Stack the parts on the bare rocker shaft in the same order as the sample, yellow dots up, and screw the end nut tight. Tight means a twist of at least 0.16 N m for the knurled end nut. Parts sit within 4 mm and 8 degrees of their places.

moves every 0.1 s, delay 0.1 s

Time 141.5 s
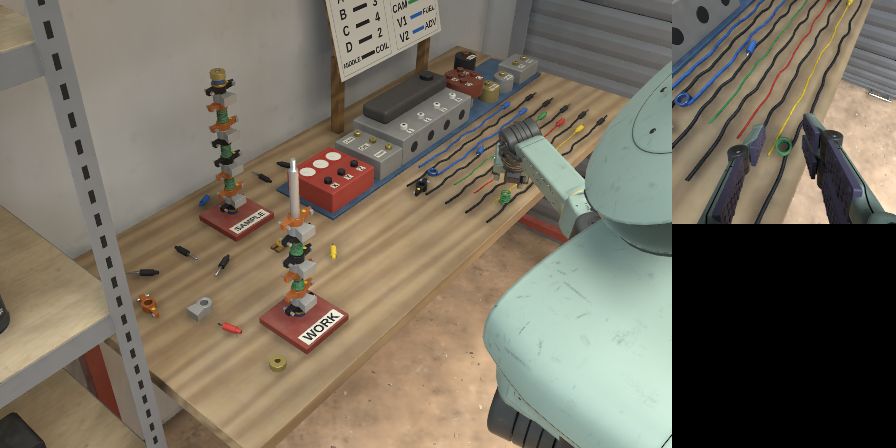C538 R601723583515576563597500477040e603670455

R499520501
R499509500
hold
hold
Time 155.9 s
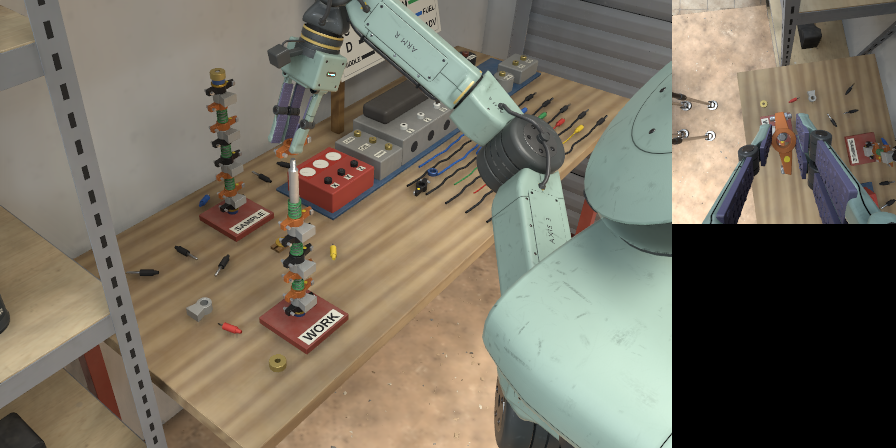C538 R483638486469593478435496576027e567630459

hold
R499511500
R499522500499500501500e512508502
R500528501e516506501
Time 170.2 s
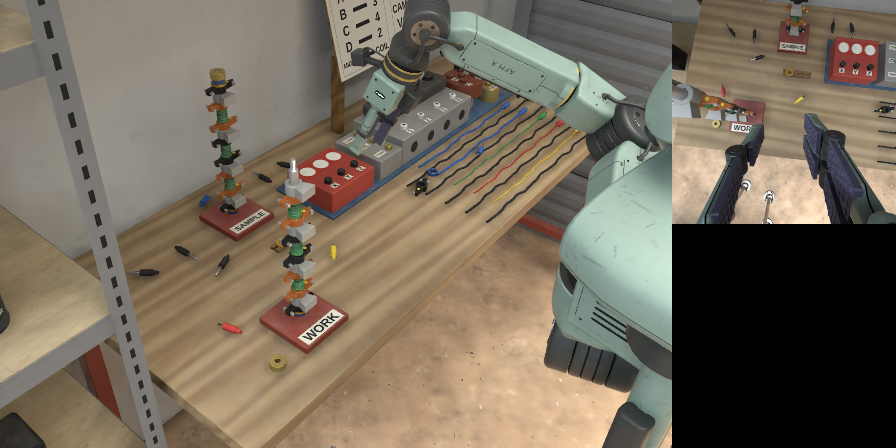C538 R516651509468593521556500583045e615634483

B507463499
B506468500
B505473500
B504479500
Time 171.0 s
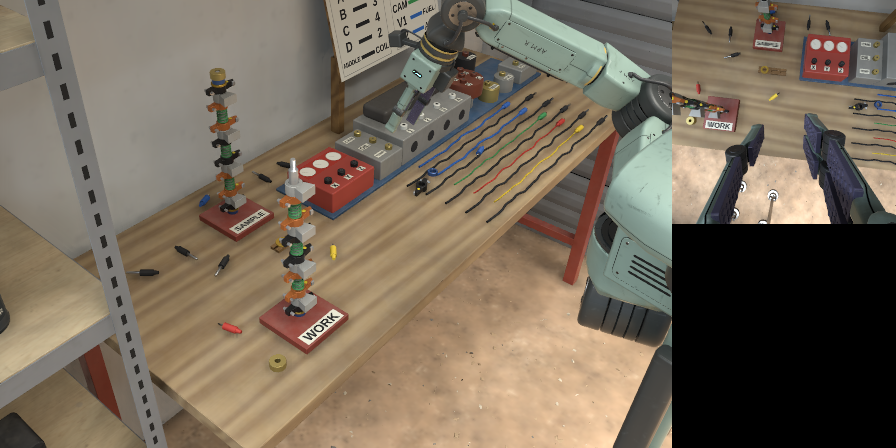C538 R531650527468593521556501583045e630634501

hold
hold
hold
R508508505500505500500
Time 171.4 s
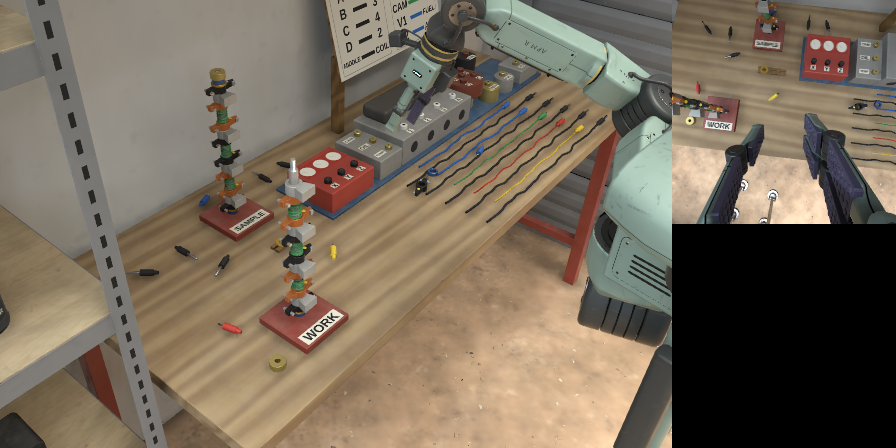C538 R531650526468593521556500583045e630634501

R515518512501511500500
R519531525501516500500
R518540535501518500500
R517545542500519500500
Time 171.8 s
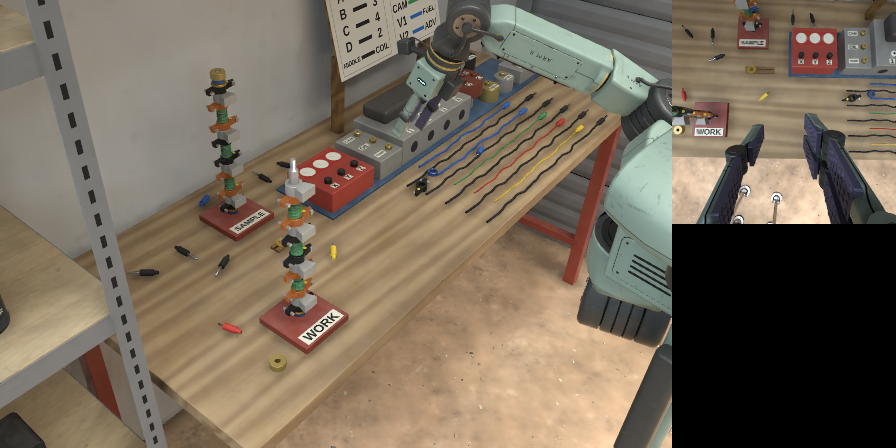C538 R536657531472592526566500575045e635636500

R516544543501519500500
R514543544501519500500
R514544546501520500500
R514544547500521499500
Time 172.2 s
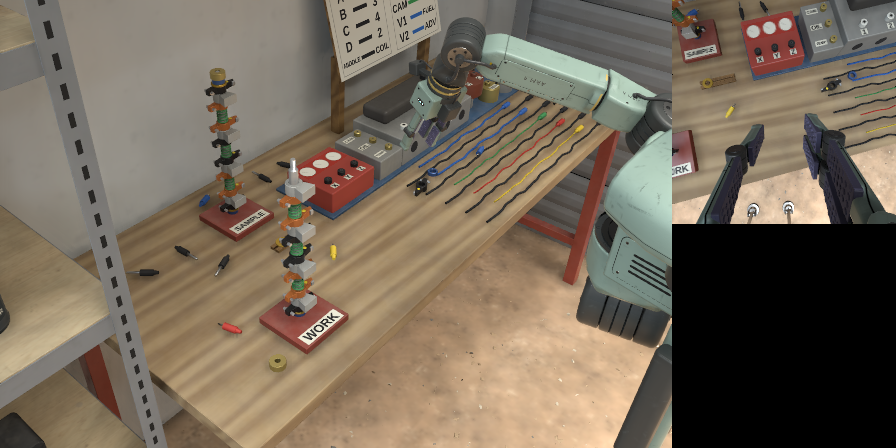C538 R542675549480592533584499554045e637643500

R513542546500521499500
R512541547501521499500
R511541547501521499500
R510541548500522499500
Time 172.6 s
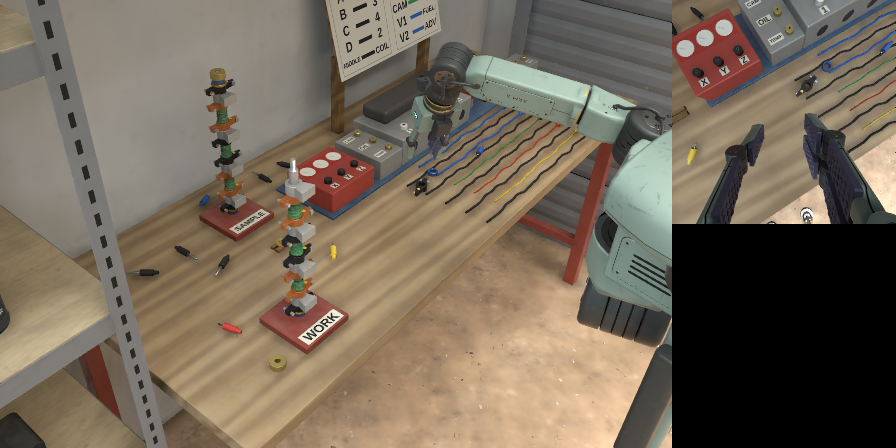C538 R548693568491593537596498527045e632649504

R509541549500522499500
R508542549501523499500
R507542545501523499500
R504536533501520499500
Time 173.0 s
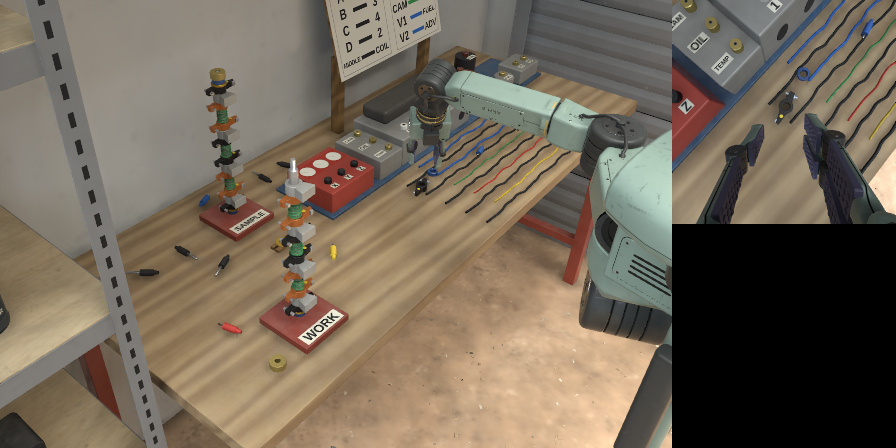C538 R552710588504593536600497496045e619657508

R502528522501516500500
R500515510502509500500
hold
hold
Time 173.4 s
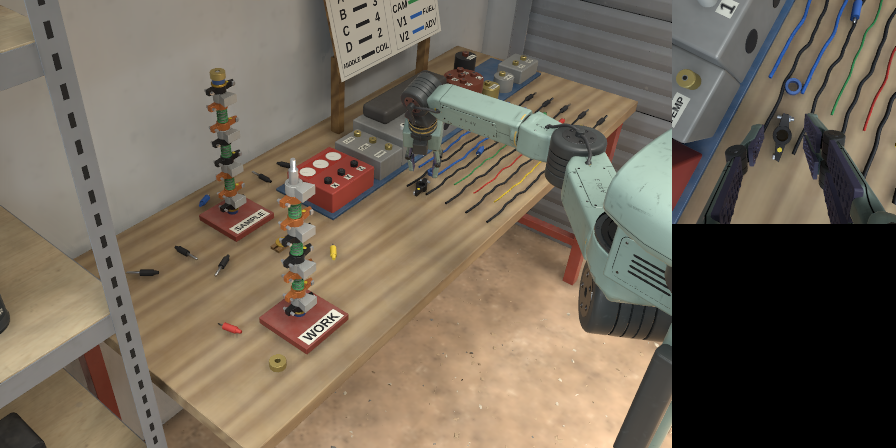C538 R554722598513593535596496474045e607662510

R500499500
R500502500500500500497
R499513500
R498524500
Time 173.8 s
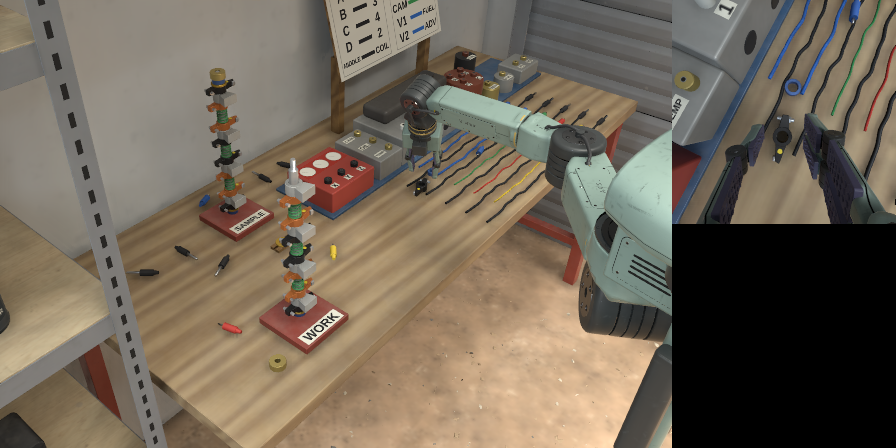C538 R554723598513593535596496474043e607662510

R499525500
R500518500
R500509500
hold
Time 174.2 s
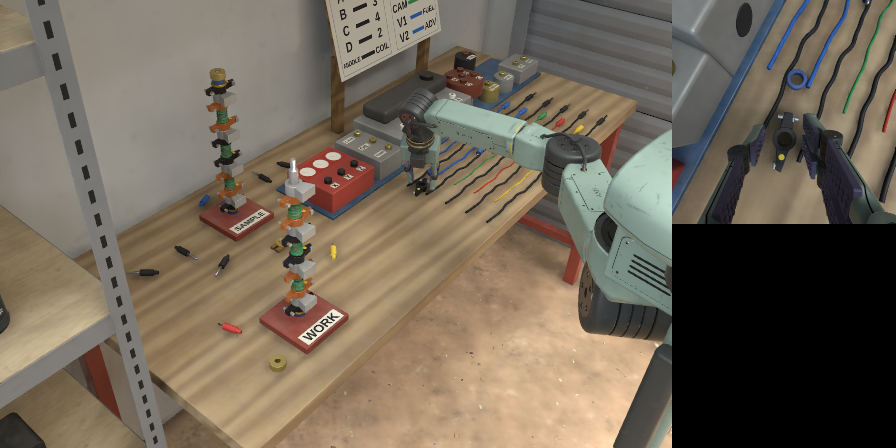C538 R553731598513593535596496474042e606667510

hold
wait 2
R500500500500500500482
hold
hold
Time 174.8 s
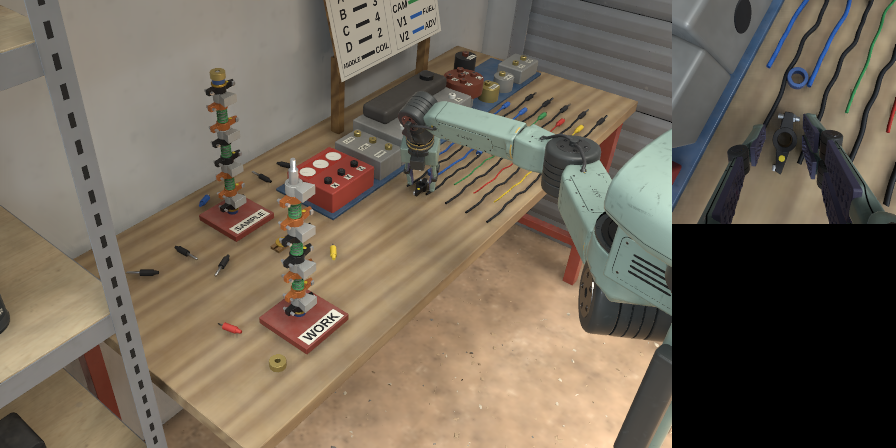C538 R553732598513593535596496474040e606667510

hold
hold
hold
R500498500500500500495
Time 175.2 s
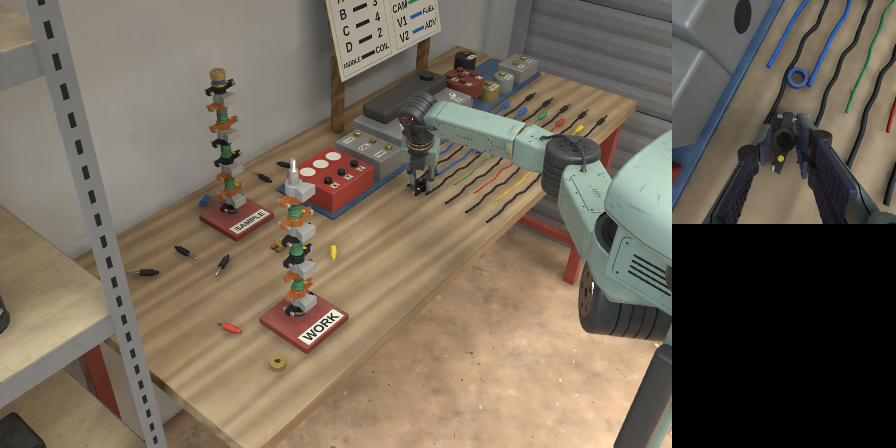C538 R553732598513593535596496474027e606667510

R500487500500498500500
R499472498500495500500
R493458493500486500500
R486451486500477500500e522481497
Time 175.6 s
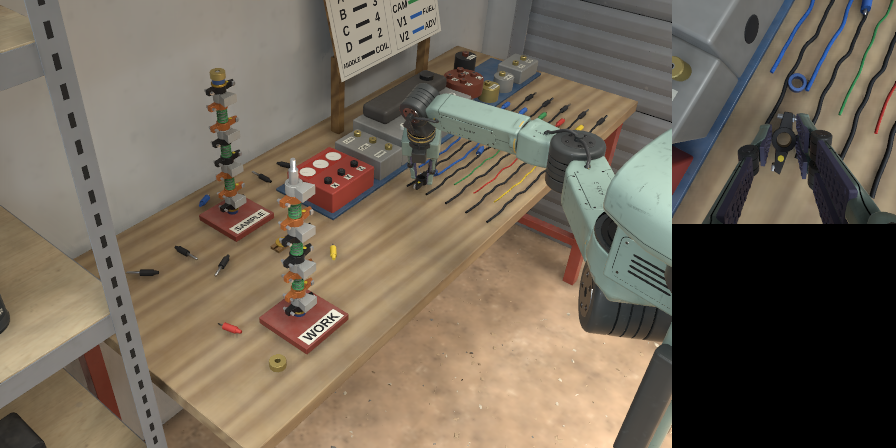C538 R553725597511593536598496479027e608665510

R481449479500472500500
R477451474499470500500
R474454470499471500500
R472455466499471500500
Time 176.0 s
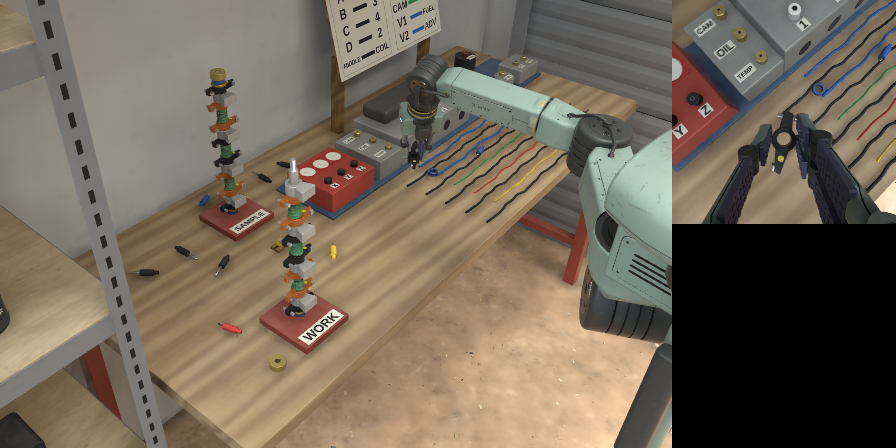C538 R544705588497593538598496518027e616656509

R472456463499470500500
R472457461499470500500
R471460459499470500500
R471462458499471500500
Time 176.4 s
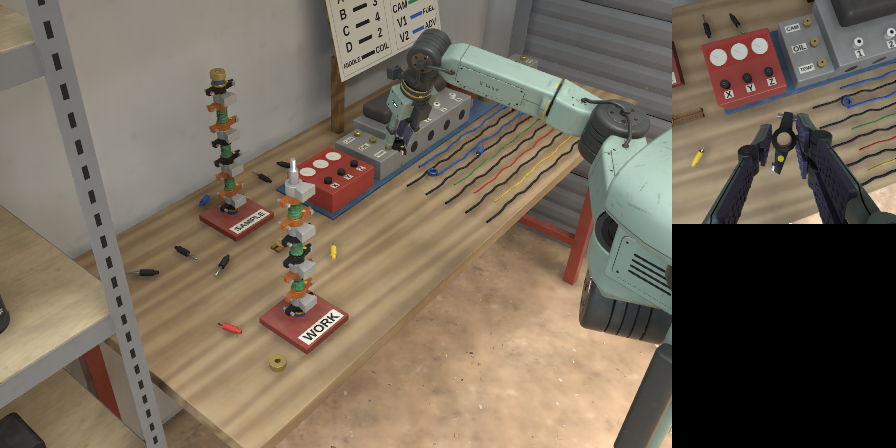C538 R533687573482593533583496556027e620649507

R470462455499470500500
R471463454499470500500
R471465454499470500500
R471467454499471500500
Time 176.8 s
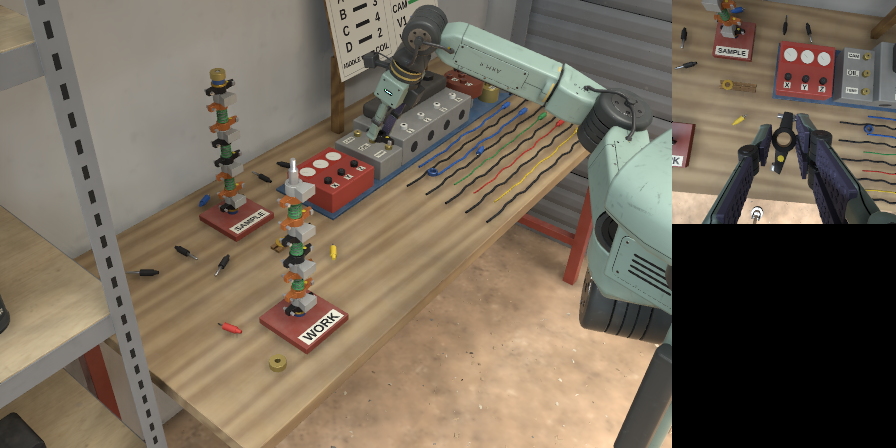C538 R521672555471593523553496585027e619643507

R470467450499470500500
R471469450499471500500
R471469449500470500500
R472472451500471500500e472495501
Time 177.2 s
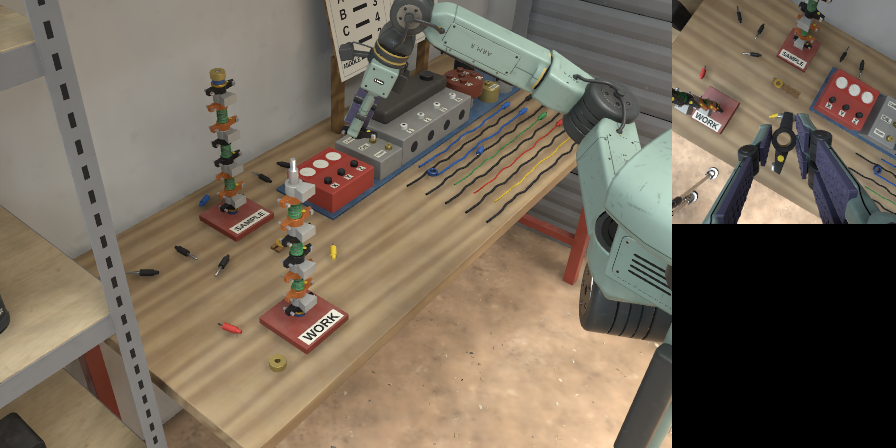C538 R509658535464593508513496599027e612639507

R473474451499471500500
R472475450499470500500
R474477451500471500500
R475478451500471501500
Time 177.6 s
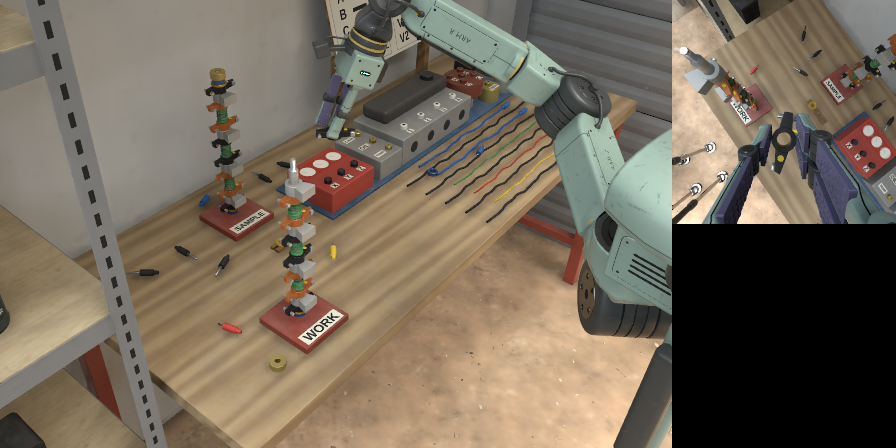C538 R498648514464593493471497596027e599636507

R475480452499471501500
R476483454499471500500
R479487458500471500500
R482490463500472500500
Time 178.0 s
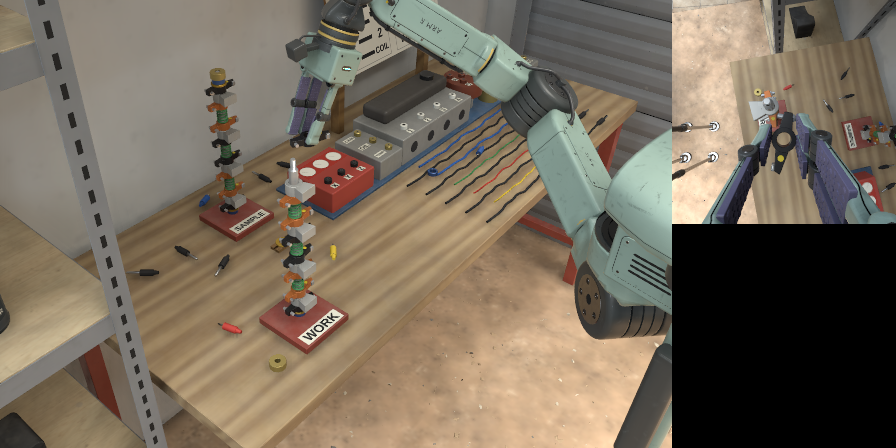C538 R488640495470593478435497576027e584632504

R488495475499477500500
R493499487499483500500e485498494
R498501496500491501500e496499498
Re500498499
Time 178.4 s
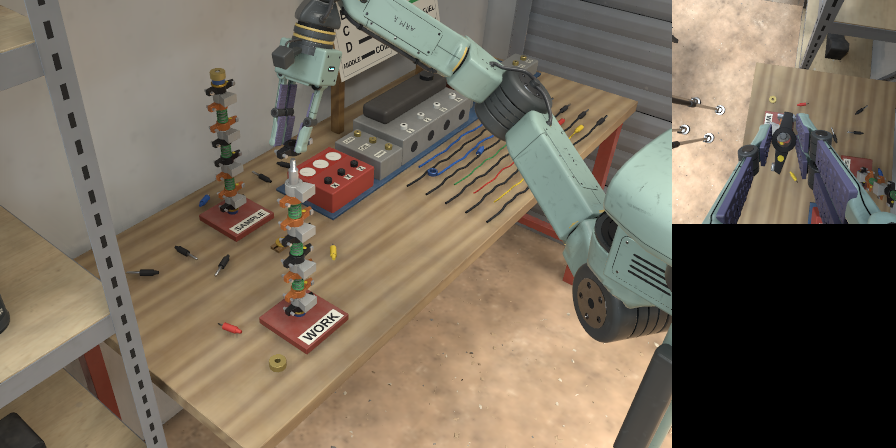C538 R483638486478593470415497553027e573631501

hold
hold
R500511500500499500500
R500522499
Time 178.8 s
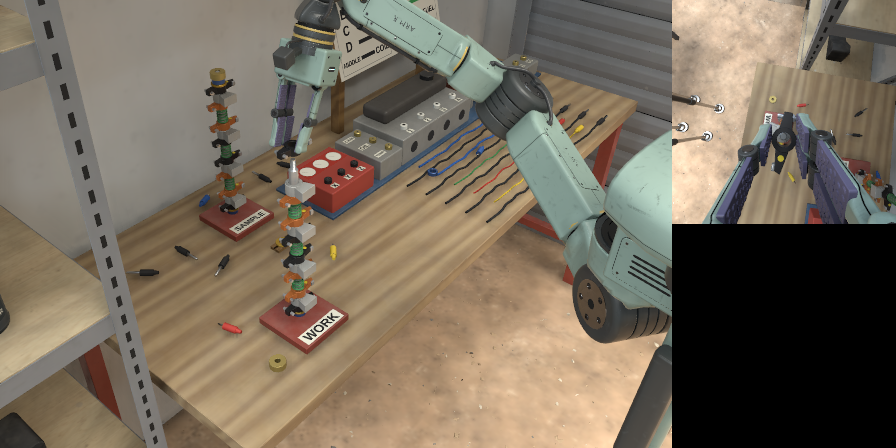C538 R484638486478593470415496552027e573631501

R500527500499499500500
R500524501
R500520501
R500517500e506503503
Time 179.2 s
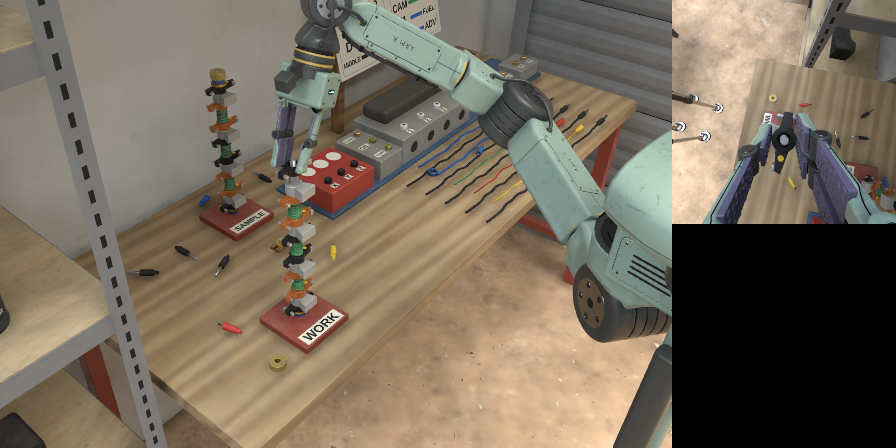C538 R483649486478592469414497551027e575637503

R500509500
hold
hold
R500500500
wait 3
R500500499
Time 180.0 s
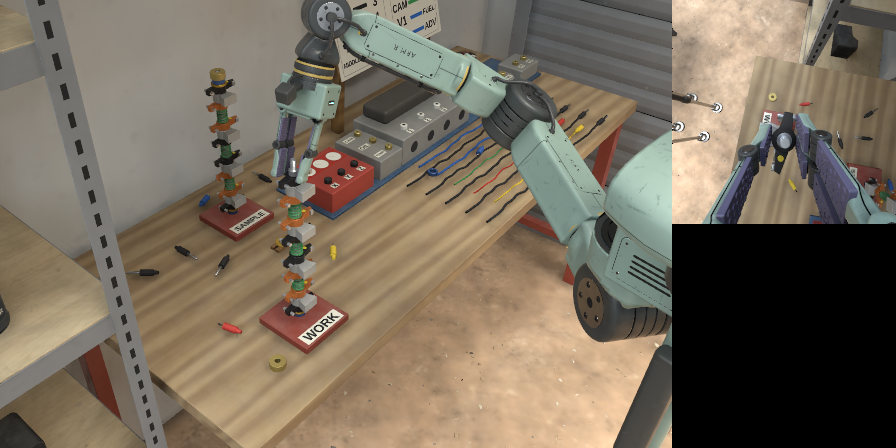C538 R483652486478592469414497551027e577638504

hold
hold
R500500500500500500519
hold
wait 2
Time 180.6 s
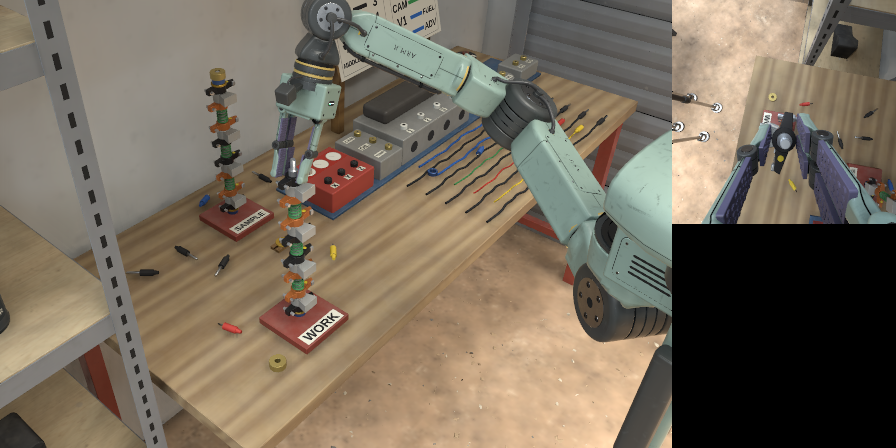C538 R483653486478592469414497551031e577638504

hold
hold
R500498501
R504489506
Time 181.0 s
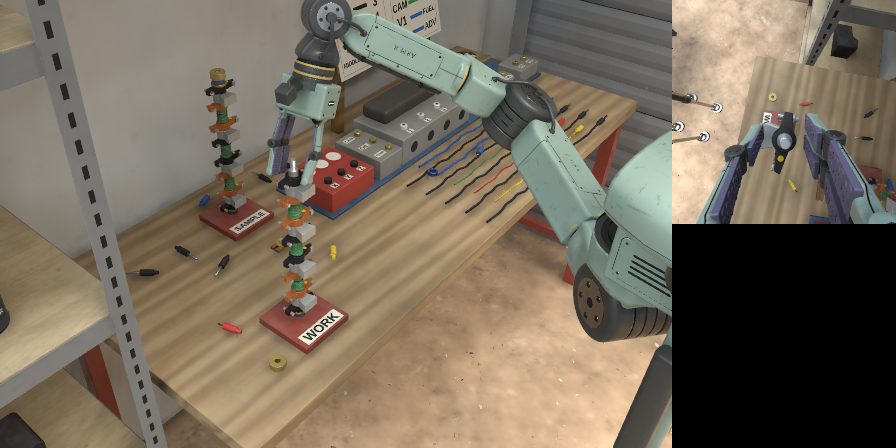C538 R483653486478592469414497551046e577638504

R508482515
R515488532501500499500
R518503545e516491502
R512525550502500498500e515498503
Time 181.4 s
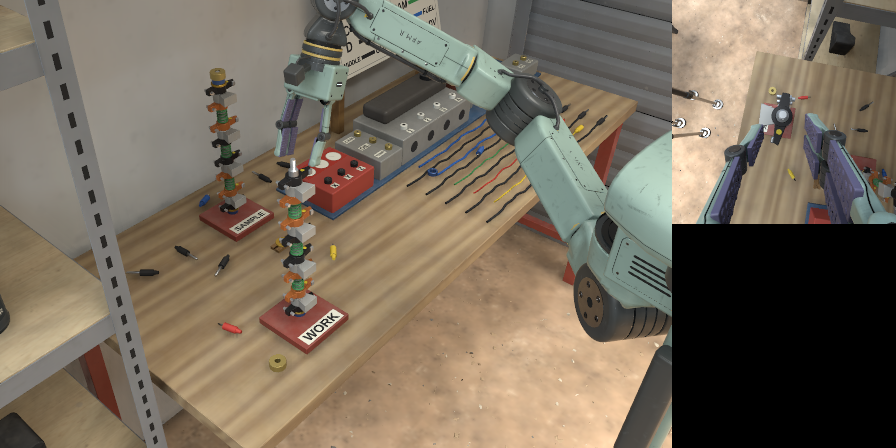C538 R488648495479593470414497551046e578635504

R503539547503501498500e507510504
R496550542504501498500
R492551538503502498500
R490554536503503498500
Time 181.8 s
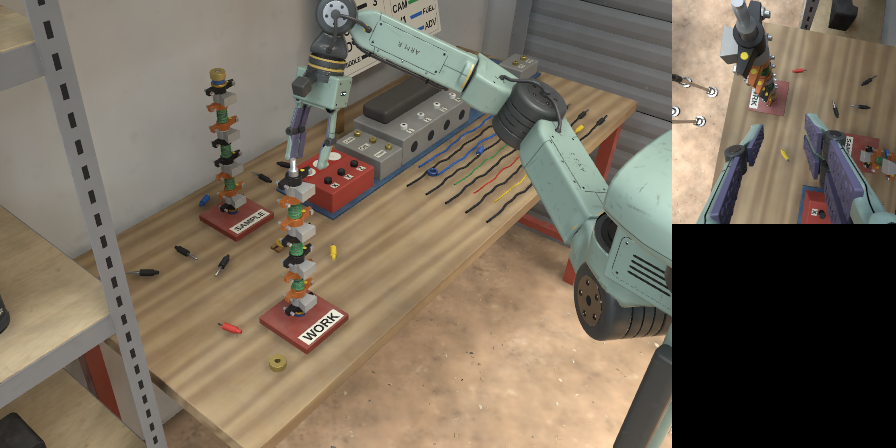C538 R489664513481594473414497551046e581638505

R487554532504504498500
R483556529504505498500
R481557527504506498500
R479558526503507498500
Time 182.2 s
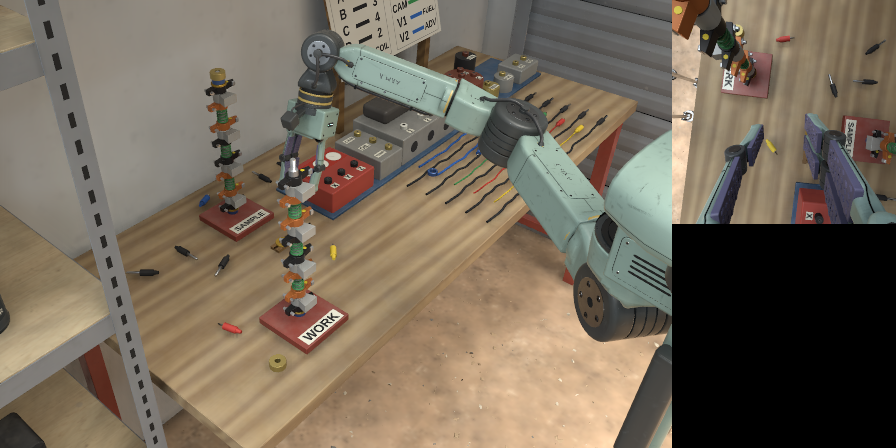C538 R483686527483596477417498556046e576647506

R477557524503507498500
R477556523504506498500
R479556522504504498500
R485548518503503498500
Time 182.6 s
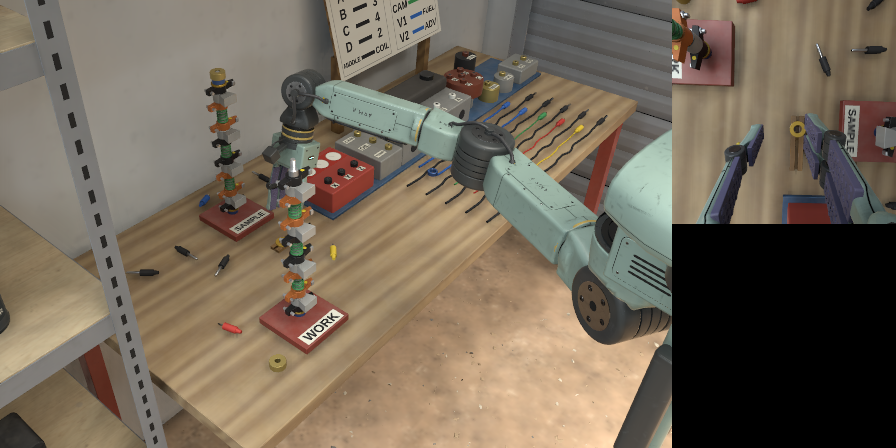C538 R475710537484597482422499563046e564657503

R491535512503502499500
R495518506
R498507502
hold
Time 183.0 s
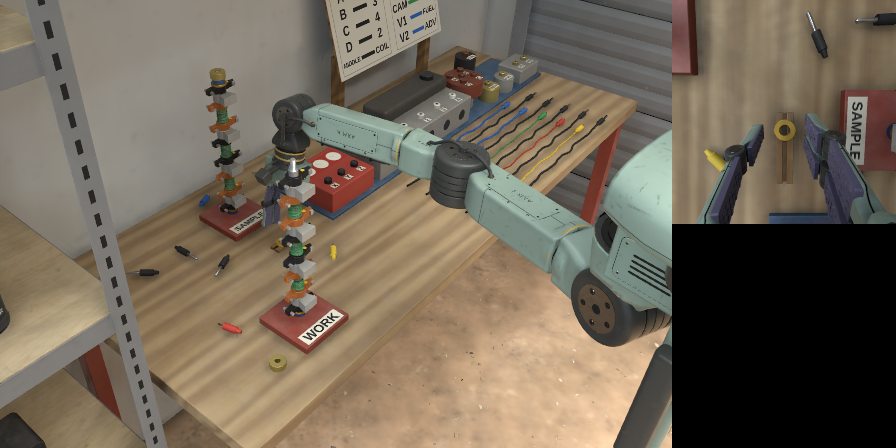C538 R472722541485598485424499565046e554663498

R500500500
hold
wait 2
R499499500
hold
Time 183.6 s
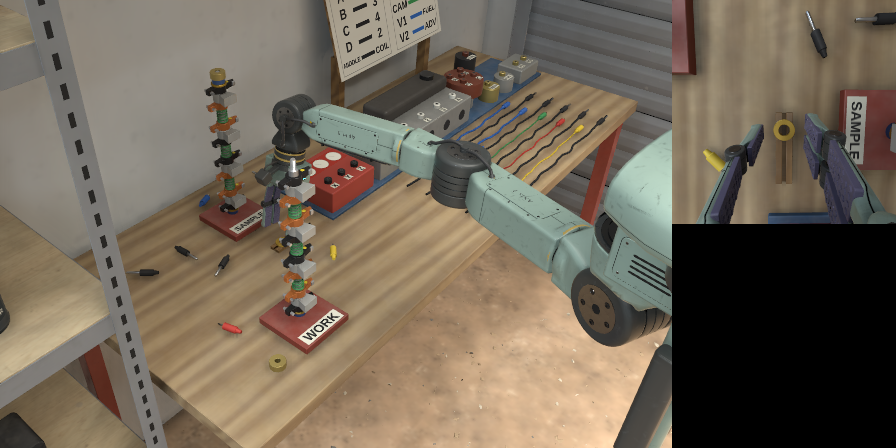C538 R472722541485598485424498565046e555663498

hold
hold
R500514500
R500526500
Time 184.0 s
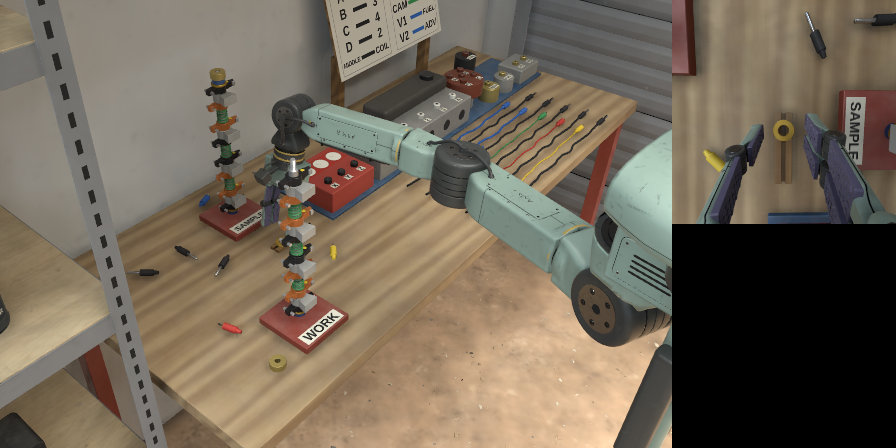C538 R471722541485598485424498565046e554663498

R500529500
R500519501
R500509500
hold
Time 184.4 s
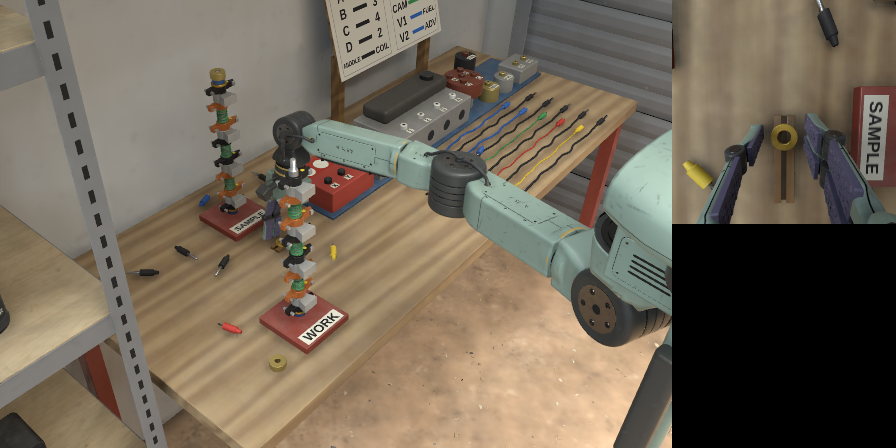C538 R472732541485598485424498565046e553668497

hold
R500500500
R500500500500500500481
hold
hold
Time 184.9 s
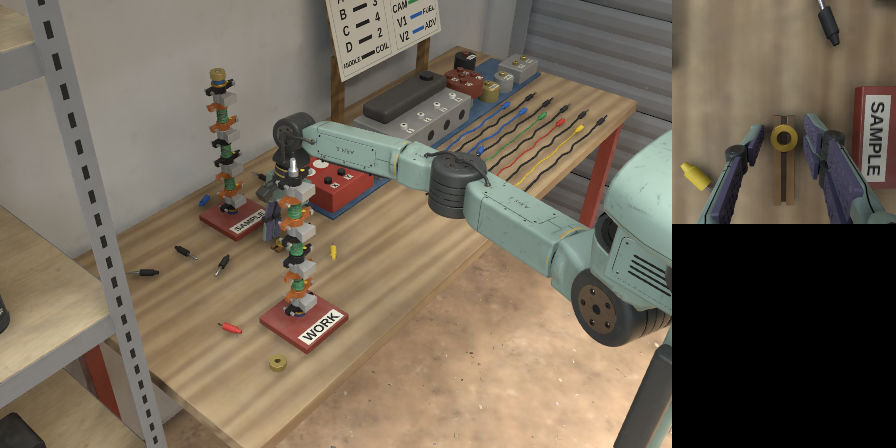C538 R471732541485598485424498565043e554668497

hold
hold
hold
R500498500500500500494
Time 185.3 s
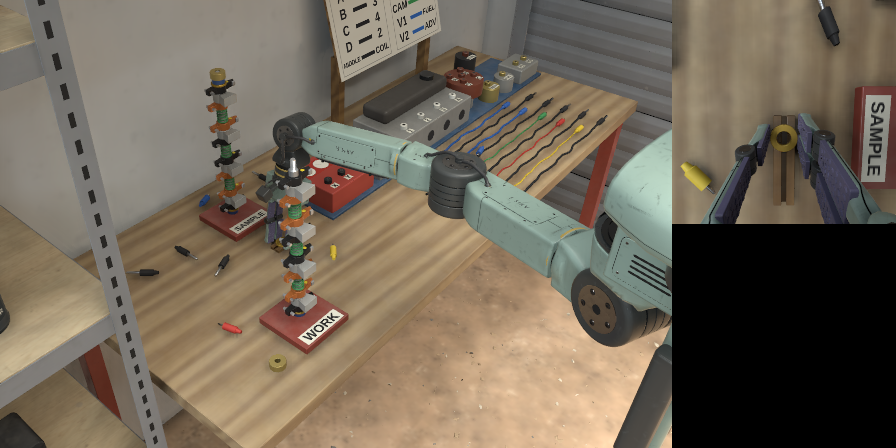C538 R471732541485598485424498565031e553668497

R500486500500501500500
R499472499500503500500
R498456493500509500500
R498446486500515500500
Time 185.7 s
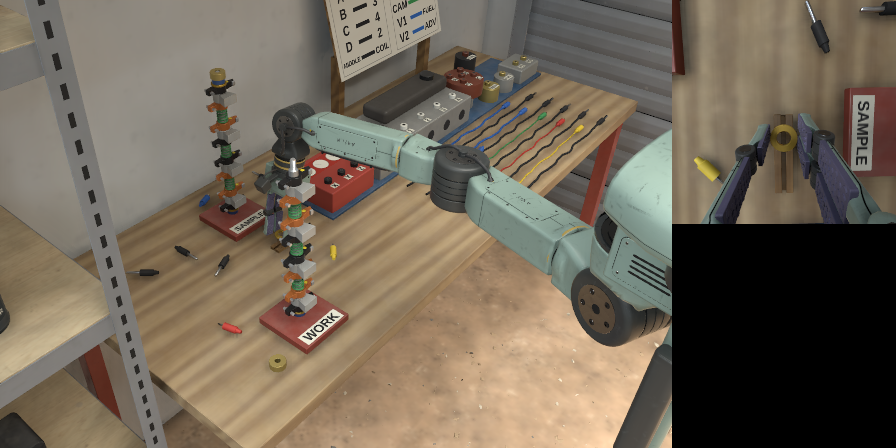C538 R471725541485598486426498567031e554665498

R500440482499520500500
R502440480499522500500
R505441479499522500500
R508442478499520500500
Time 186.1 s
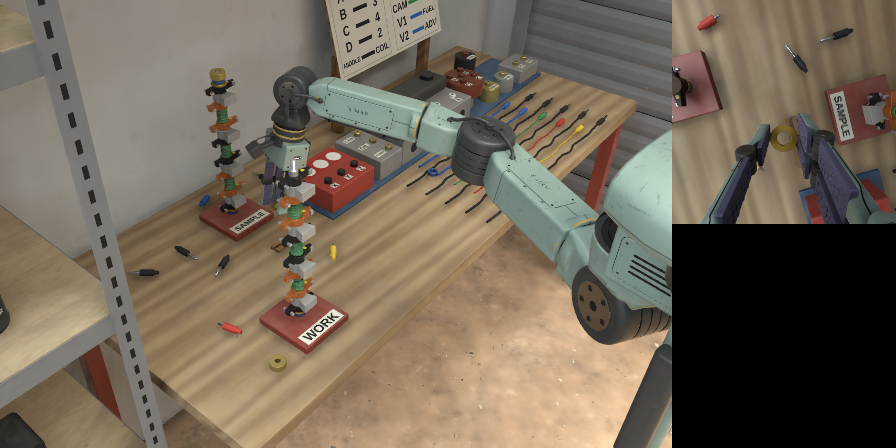C538 R471701533481598491448498585031e564654502

R510442479499519501500
R512444478499517500500
R514445476499516500500
R514445474499515500500
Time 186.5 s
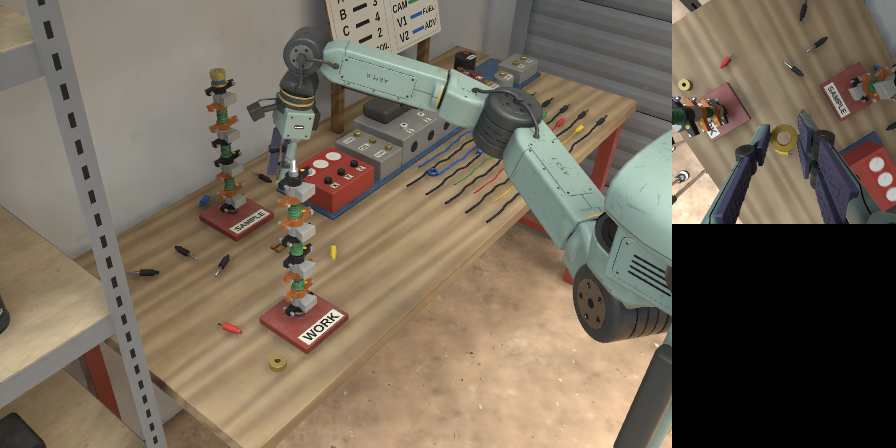C538 R476677524479598496472498596031e572641504

R514447471499513500500
R513450468499511499500
R511453462499509499500
R510456458499507499500
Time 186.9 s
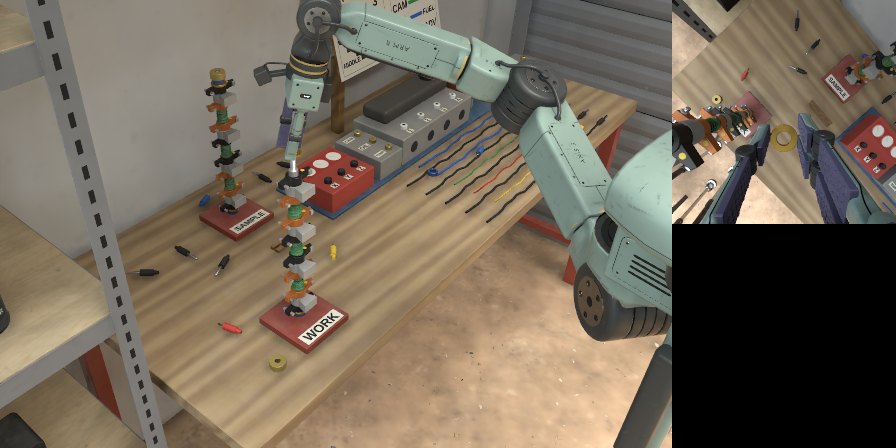C538 R481656512478598500490498599031e579628501

R506461452499506500500
R503469450499504499500
R499482457499504499500e491492493
R497492467500504499500e488503498
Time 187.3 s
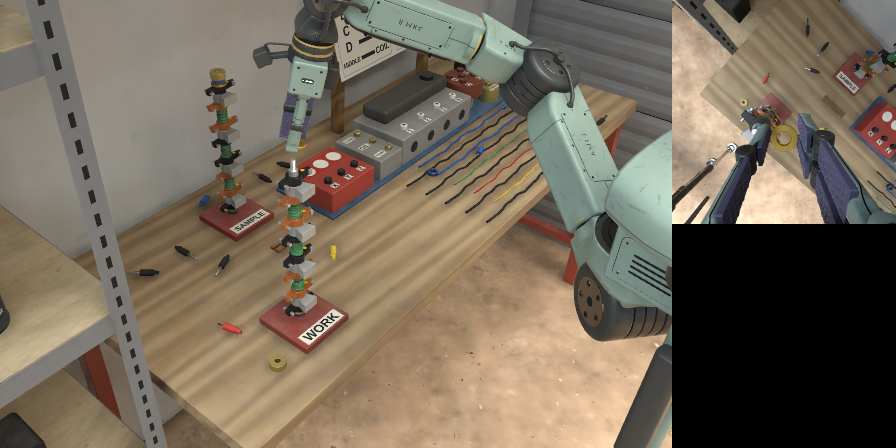C538 R484641492479598501498498600031e580618497

R497499483500503500500e491507501
hold
R500500500499500500500
hold
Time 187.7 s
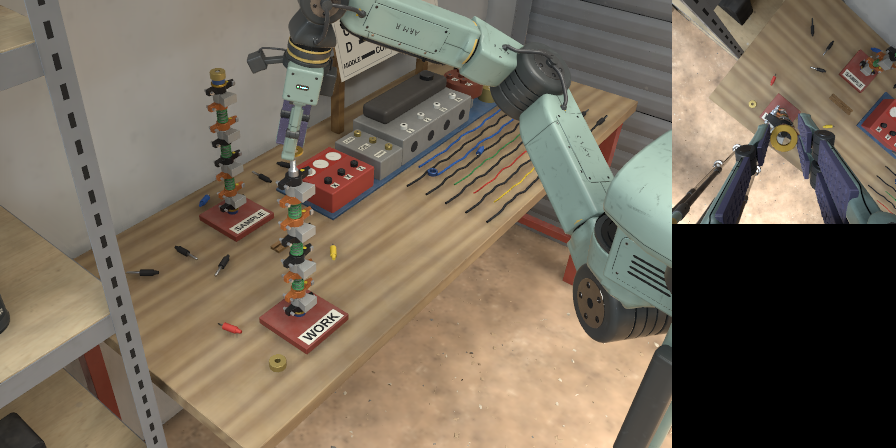C538 R483640486479598502502498600031e577619496

R500502500
R499512500
R499522500
R499525501
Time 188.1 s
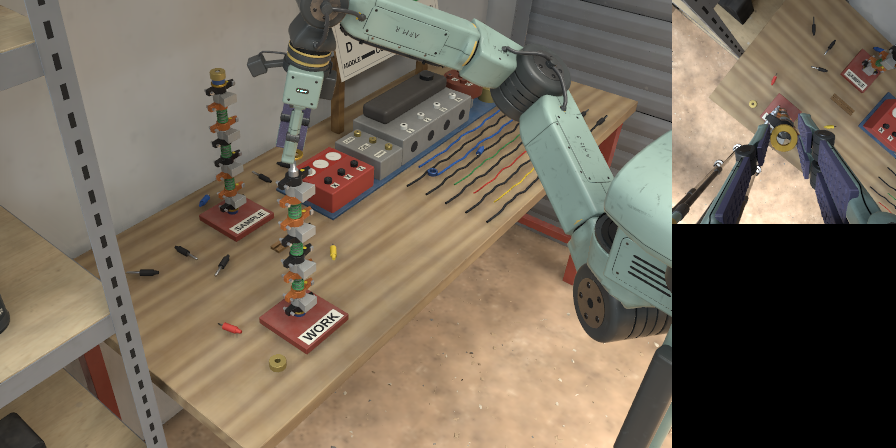C538 R483643486479598502501498600031e577620497

R500520501
R500511500
hold
hold
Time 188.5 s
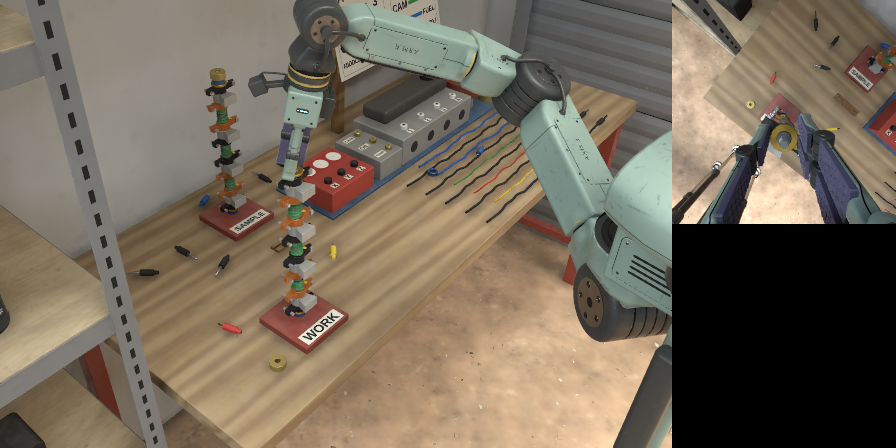C538 R483650486479598502502499600031e578624499

hold
R500500500500500500515
hold
hold
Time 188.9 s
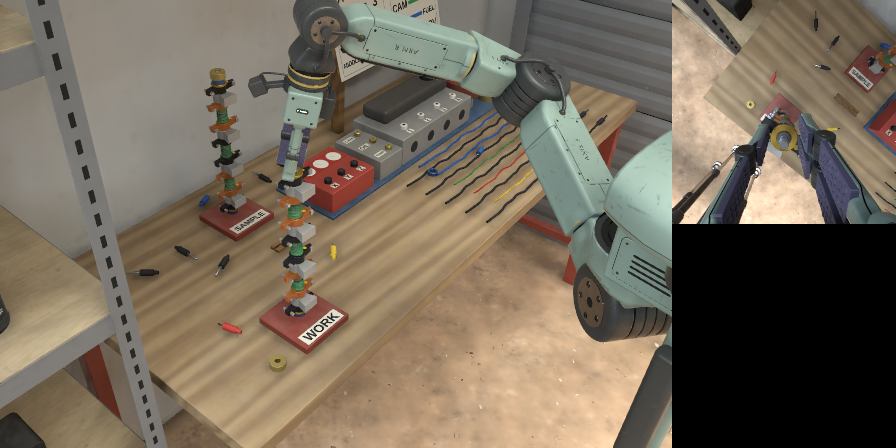C538 R483650486479598502502499600035e578624499

hold
hold
hold
R505494500
R513484500
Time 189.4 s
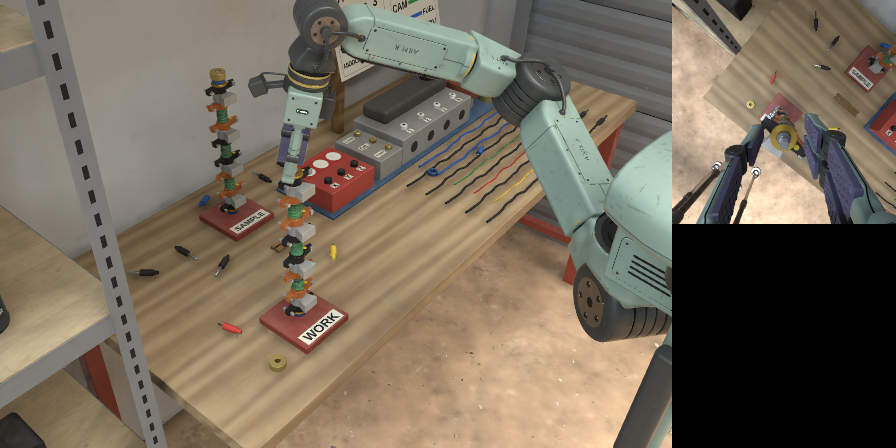C538 R483650486479598502502499600046e578624499

R526481504500501500500
R541490513500503501500
R546506528500504502500
R539518542500505502500
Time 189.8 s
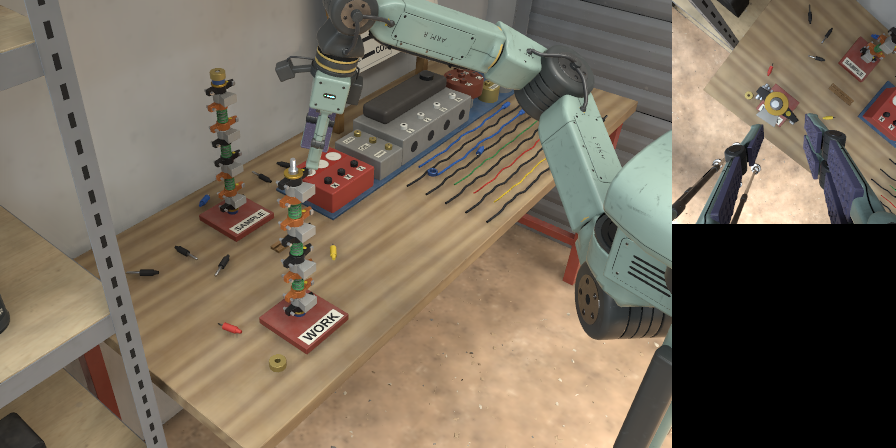C538 R495645490478598503504498600046e587622500

R532527552500506501500
R527529554501506501500
R526531555501506501500
R525531554501507502500
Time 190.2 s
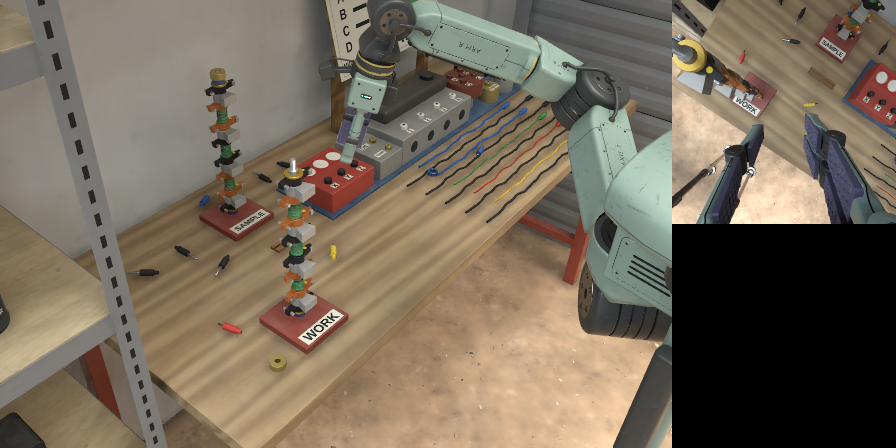C538 R508656510476597505512498599046e605630505

R525532555501508502500
R525532554501508502500
R525533554502508501500
R524533552502509501500
